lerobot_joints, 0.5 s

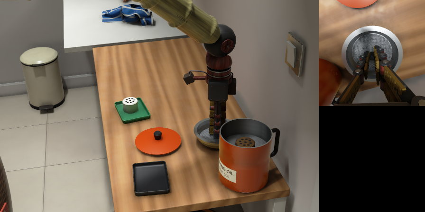R joints -31 55 19 56 0 49 31, 681 389 37, 0 -1 -100, -1 100 -1, 10. Torso joints 262. Camera 706 -734 816, -14 84 -53, 99 14 -4
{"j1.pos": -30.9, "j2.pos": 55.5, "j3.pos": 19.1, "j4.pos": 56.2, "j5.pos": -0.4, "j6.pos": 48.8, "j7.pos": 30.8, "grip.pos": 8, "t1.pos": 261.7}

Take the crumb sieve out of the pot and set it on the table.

{"j1.pos": -31.0, "j2.pos": 56.4, "j3.pos": 19.0, "j4.pos": 55.6, "j5.pos": -0.4, "j6.pos": 48.7, "j7.pos": 30.9, "grip.pos": 20, "t1.pos": 261.7}
